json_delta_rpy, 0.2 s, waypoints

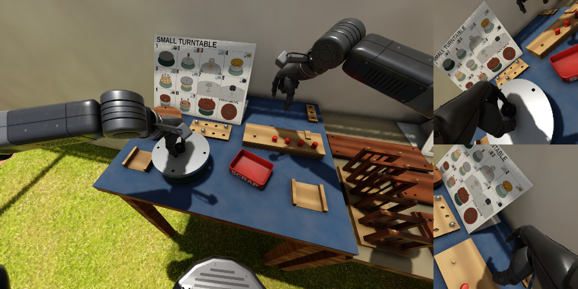R 641 -153 152, 0 0 -100, 96 29 0, 48, tips 15 4 125, 15 89 125, 7 44 74, -10 40 66, -22 39 59. L 457 160 91, -1 1 -100, -98 20 1, 24, tips 16 -20 124, 14 -74 125, 6 -44 65, -10 -41 58, -22 -41 53. Base. Head 6 40. Camera 156 9 465, 65 8 -76, 10 -100 -2

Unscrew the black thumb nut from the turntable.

{"right": {"position": {"x": 0.2, "y": 0.2, "z": -0.1}, "thumb": {"thumb_x": 0.3, "thumb_y": 0.6, "thumb_z": 0.0}, "index": {"index_x": 0.1, "index_y": -0.1, "index_z": -0.1}, "middle": {"middle_x": 0.0, "middle_y": 0.0, "middle_z": 0.1}, "ring": {"ring_x": 0.0, "ring_y": 0.0, "ring_z": 0.1}, "little": {"little_x": 0.2, "little_y": -0.1, "little_z": -0.4}}, "left": {"position": {"x": 0.2, "y": 0.5, "z": 1.0}, "rotation": {"roll": -0.5, "pitch": -0.1, "yaw": -27.0}, "thumb": {"thumb_x": -0.9, "thumb_y": 0.3, "thumb_z": 0.0}, "index": {"index_x": 0.0, "index_y": 0.6, "index_z": 0.0}, "middle": {"middle_x": 0.0, "middle_y": 0.0, "middle_z": 6.0}, "ring": {"ring_x": -0.1, "ring_y": 0.8, "ring_z": 5.4}, "little": {"little_x": 0.0, "little_y": 1.0, "little_z": 3.0}}, "base": {"forward": -0.1, "left": 0.1, "turn_left": 0.0}}
